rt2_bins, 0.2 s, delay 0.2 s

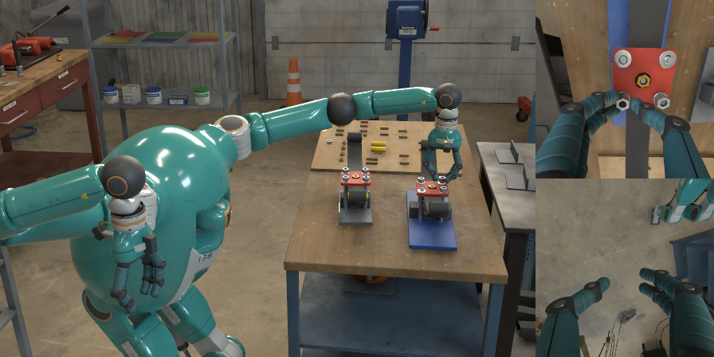R 267 -460 233, 0 0 -100, 0 100 0, 40, tips 0 -29 145, 12 28 146, -12 28 146. L 619 479 129, 0 1 -100, -97 -23 0, 13, tips 0 16 146, 12 -15 146, -12 -14 147. Base. Camera 896 -1214 886, -40 82 -41, 91 42 -4

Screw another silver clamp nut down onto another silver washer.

0 128 128 128 128 128 128 173 128 128 128 128 128 128 128 128 128 129 127 128 128 126 213 209 128 128 128 128 130 129 128 130 128 128 128 128
